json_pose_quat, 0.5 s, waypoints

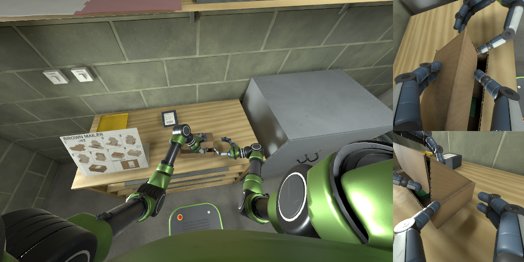R 505 -231 95, 73 59 -34, 65 -75 10, 70, tips 0 -44 145, 12 44 146, -12 42 147. L 515 -131 124, 33 -61 -72, -92 -4 -39, 65, tips 0 38 146, 12 -39 147, -12 -48 146. Base. Head -9 57. Camera 99 -10 926, 54 -8 -84, -15 -99 0
{"right": {"position": [0.505, -0.231, 0.095], "rotation": [0.162, -0.757, -0.313, -0.550], "gripper": 0.070, "thumb": [0.000, -0.044, 0.145], "index": [0.012, 0.044, 0.146], "middle": [-0.012, 0.042, 0.147]}, "left": {"position": [0.515, -0.131, 0.124], "rotation": [0.089, 0.626, -0.685, 0.362], "gripper": 0.065, "thumb": [0.000, 0.038, 0.146], "index": [0.012, -0.039, 0.147], "middle": [-0.012, -0.048, 0.146]}, "base": [0.000, 0.000, 0.000], "head": [-0.151, 0.991]}

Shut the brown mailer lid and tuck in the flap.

{"right": {"position": [0.498, -0.256, 0.113], "rotation": [0.130, -0.760, -0.309, -0.557], "thumb": [0.000, -0.043, 0.146]}, "left": {"position": [0.505, -0.131, 0.110], "rotation": [0.156, 0.619, -0.707, 0.306], "gripper": 0.027, "thumb": [0.000, 0.016, 0.140], "index": [0.012, -0.021, 0.144], "middle": [-0.012, -0.028, 0.146]}, "base": [0.000, 0.000, 0.001], "head": [-0.149, 0.991]}
